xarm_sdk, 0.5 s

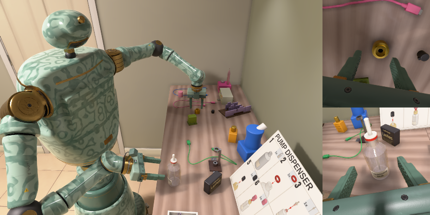R 422 -36 98, 77 52 -37, 57 -82 2, 79. L 403 557 52, 0 0 -100, 97 26 0, 56. Base. Camera 715 -573 755, -38 77 -52, 91 41 -6
right.set_servo_cartesian([421.6, -36.3, 97.7, 177.6, -68.0, 36.9])
right.set_gripper_position(608)
left.set_servo_cartesian([402.8, 556.6, 52.4, 179.9, 0.0, 104.8])
left.set_gripper_position(434)
base.move(0.0, 0.0, 0.0)

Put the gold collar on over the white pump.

right.set_servo_cartesian([421.7, -36.2, 97.8, 177.7, -68.0, 36.9])
left.set_servo_cartesian([408.1, 566.2, 24.1, 179.9, 0.0, 104.8])
base.move(-0.1, -0.1, 0.0)
